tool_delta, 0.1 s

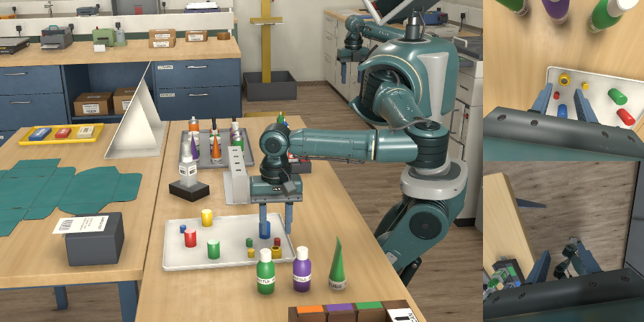R 409 459 2022, 0 100 0, 99 0 15, 52. L 63 574 1069, 0 100 0, -100 0 -4, 42. Base. Camera 650, -1 36 93, 100 2 0

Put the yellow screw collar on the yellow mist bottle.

R500500501 L503501509500500498500 B500500500
